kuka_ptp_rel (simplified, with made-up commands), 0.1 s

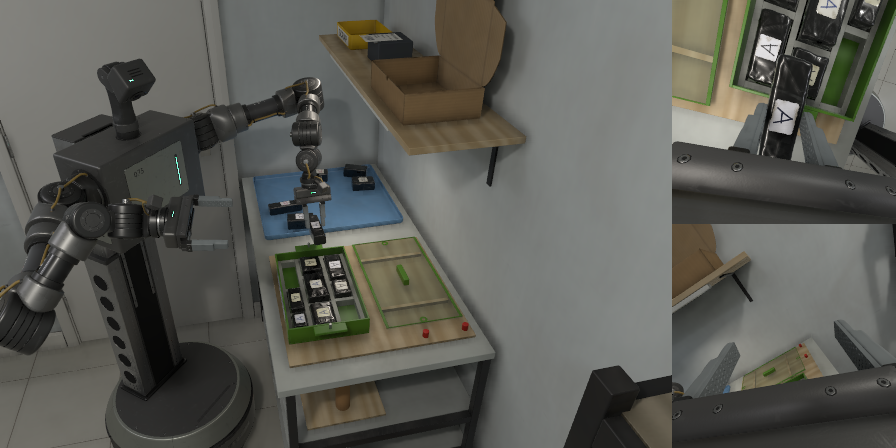R joints 74 55 -33 140 -62 -34 -40, 536 -200 1286, 84 53 -7, 50 -82 -27, 110. L joints 108 55 -110 126 -65 -1 -67, 470 293 980, 20 -21 -96, -73 -68 -1, 39. Torso joints 741. Base. Camera 1208 -946 1919, -40 74 -55, 88 47 0

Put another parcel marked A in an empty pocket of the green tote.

R: PTP_REL {A1 -0.11, A2 0.07, A3 0.08, A4 -0.03, A5 0.10, A6 0.06, A7 -0.11}
L: PTP_REL {A1 -1.38, A2 -4.05, A3 0.61, A4 0.93, A5 0.06, A6 -2.15, A7 4.01}
L: GRIP(31.0)
